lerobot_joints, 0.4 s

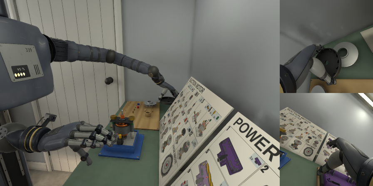R joints -30 12 -23 138 -50 -29 52, 414 -124 126, 76 11 -64, 65 -3 76, 96, tips 15 -12 123, 21 106 124, 4 106 125, -13 107 122, -28 104 102. L joints 79 60 -97 76 59 -44 50, 642 456 67, 1 0 -100, -95 -31 -1, 96, tips 15 17 120, 22 -113 120, 4 -113 122, -13 -109 120, -28 -104 103. Torso joints 750. Base. Camera 561 -421 372, -12 95 -28, 99 12 -1
{"right_j1.pos": -29.6, "right_j2.pos": 12.4, "right_j3.pos": -22.9, "right_j4.pos": 138.4, "right_j5.pos": -50.3, "right_j6.pos": -28.9, "right_j7.pos": 52.0, "right_grip.pos": 100, "right_thumb_x.pos": 15.0, "right_thumb_y.pos": -12.1, "right_thumb_z.pos": 123.1, "right_index_x.pos": 21.1, "right_index_y.pos": 105.7, "right_index_z.pos": 124.2, "right_middle_x.pos": 4.0, "right_middle_y.pos": 106.4, "right_middle_z.pos": 125.3, "right_ring_x.pos": -12.5, "right_ring_y.pos": 106.7, "right_ring_z.pos": 121.6, "right_little_x.pos": -28.2, "right_little_y.pos": 104.4, "right_little_z.pos": 102.2, "left_j1.pos": 78.7, "left_j2.pos": 60.3, "left_j3.pos": -96.6, "left_j4.pos": 76.1, "left_j5.pos": 59.3, "left_j6.pos": -44.2, "left_j7.pos": 50.4, "left_grip.pos": 100, "left_thumb_x.pos": 15.5, "left_thumb_y.pos": 17.0, "left_thumb_z.pos": 119.9, "left_index_x.pos": 21.6, "left_index_y.pos": -113.2, "left_index_z.pos": 120.1, "left_middle_x.pos": 4.1, "left_middle_y.pos": -112.7, "left_middle_z.pos": 122.4, "left_ring_x.pos": -12.7, "left_ring_y.pos": -109.4, "left_ring_z.pos": 120.4, "left_little_x.pos": -28.4, "left_little_y.pos": -103.8, "left_little_z.pos": 102.6, "t1.pos": 749.8, "forward.pos": 0.0, "left.pos": 0.0, "turn_left.pos": 0.0}

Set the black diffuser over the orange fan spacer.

{"right_j1.pos": -29.5, "right_j2.pos": 12.4, "right_j3.pos": -22.9, "right_j4.pos": 138.5, "right_j5.pos": -50.2, "right_j6.pos": -29.1, "right_j7.pos": 51.8, "right_grip.pos": 100, "right_thumb_x.pos": 14.9, "right_thumb_y.pos": -12.0, "right_thumb_z.pos": 123.1, "right_index_x.pos": 21.1, "right_index_y.pos": 105.6, "right_index_z.pos": 124.3, "right_middle_x.pos": 3.9, "right_middle_y.pos": 106.3, "right_middle_z.pos": 125.3, "right_ring_x.pos": -12.6, "right_ring_y.pos": 106.7, "right_ring_z.pos": 121.6, "right_little_x.pos": -28.2, "right_little_y.pos": 104.3, "right_little_z.pos": 102.2, "left_j1.pos": 83.2, "left_j2.pos": 66.2, "left_j3.pos": -98.9, "left_j4.pos": 95.3, "left_j5.pos": 60.2, "left_j6.pos": -44.8, "left_j7.pos": 44.0, "left_grip.pos": 100, "left_thumb_x.pos": 11.5, "left_thumb_y.pos": 9.0, "left_thumb_z.pos": 121.8, "left_index_x.pos": 20.8, "left_index_y.pos": -102.8, "left_index_z.pos": 123.4, "left_middle_x.pos": 4.2, "left_middle_y.pos": -104.0, "left_middle_z.pos": 124.4, "left_ring_x.pos": -12.2, "left_ring_y.pos": -106.6, "left_ring_z.pos": 121.3, "left_little_x.pos": -28.4, "left_little_y.pos": -103.9, "left_little_z.pos": 102.8, "t1.pos": 749.2, "forward.pos": 0.0, "left.pos": 0.0, "turn_left.pos": 0.0}
